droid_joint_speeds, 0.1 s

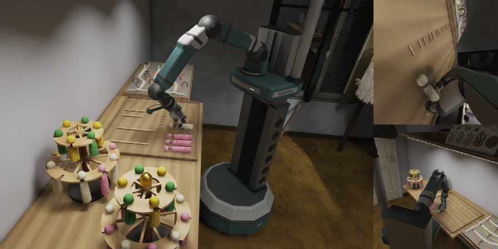R joints 1 61 81 80 121, 488 15 24, -30 52 -80, -72 -67 -17, 16, tips 15 25 124, 15 70 125, 6 44 74. Torso joints 708. Base. Camera 1049 901 658, -47 -72 -51, -85 52 6

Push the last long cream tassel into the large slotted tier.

[0.00, 0.00, 0.00, 0.00, 0.00, 0.88, 0.001, 0.015, 0.000, -0.001, -0.020, 0.001, 0.000, 0.000, 0.000, 0.000, 0.000, 0.000, 0.00]
